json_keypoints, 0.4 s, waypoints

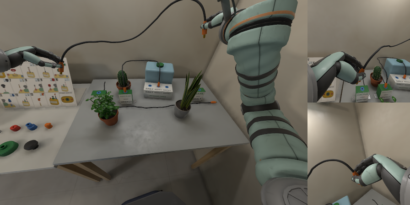R 547 -303 461, 91 18 -37, 32 -88 35, 9, tips 13 30 104, 20 51 106, 5 51 105. L 630 196 320, 17 -76 -63, -98 -10 -15, 9, tips 14 -31 103, 19 -53 105, 4 -52 105. Base. Head -16 34. Camera 200 -25 517, 65 -23 -73, -27 -96 7
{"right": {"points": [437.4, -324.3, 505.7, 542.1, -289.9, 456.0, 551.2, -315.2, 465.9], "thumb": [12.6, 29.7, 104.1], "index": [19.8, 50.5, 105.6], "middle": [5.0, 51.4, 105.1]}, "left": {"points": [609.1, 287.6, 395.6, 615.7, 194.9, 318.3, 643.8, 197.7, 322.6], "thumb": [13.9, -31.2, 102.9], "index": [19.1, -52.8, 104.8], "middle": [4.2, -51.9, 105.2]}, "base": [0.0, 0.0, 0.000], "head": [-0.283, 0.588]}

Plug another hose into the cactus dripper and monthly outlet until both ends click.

{"right": {"points": [507.2, -279.2, 467.7, 611.8, -252.0, 414.7, 616.9, -270.8, 418.9], "thumb": [15.5, 51.4, 95.2], "index": [17.8, 38.4, 100.6], "middle": [4.7, 39.5, 100.2]}, "left": {"points": [648.5, 278.5, 338.1, 667.2, 175.2, 279.2, 686.6, 178.9, 282.3], "thumb": [14.6, -46.6, 96.0], "index": [18.0, -42.9, 101.5], "middle": [4.2, -41.6, 100.9]}, "base": [0.1, 0.1, 0.001]}
